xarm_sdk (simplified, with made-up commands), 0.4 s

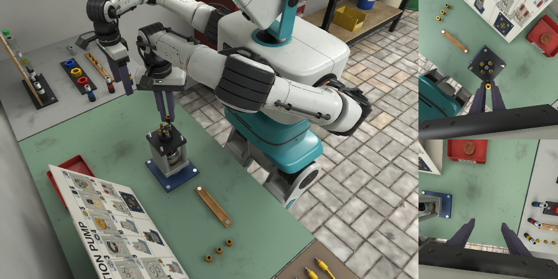R 377 -361 193, 0 0 -100, 4 -100 0, 77. L 333 -123 204, 0 0 -100, 78 -63 0, 14. Base. Camera 574 458 815, -36 -54 -76, -82 57 -1
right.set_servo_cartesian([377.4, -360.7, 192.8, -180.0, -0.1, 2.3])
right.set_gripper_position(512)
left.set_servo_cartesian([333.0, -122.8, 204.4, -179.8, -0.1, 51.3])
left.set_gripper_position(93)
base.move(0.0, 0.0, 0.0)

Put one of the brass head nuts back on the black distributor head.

right.set_servo_cartesian([377.2, -360.8, 192.3, -180.0, 0.0, 2.3])
left.set_servo_cartesian([333.7, -121.6, 200.2, -180.0, 0.0, 51.1])
left.set_gripper_position(0)
base.move(-0.1, 0.0, 0.0)
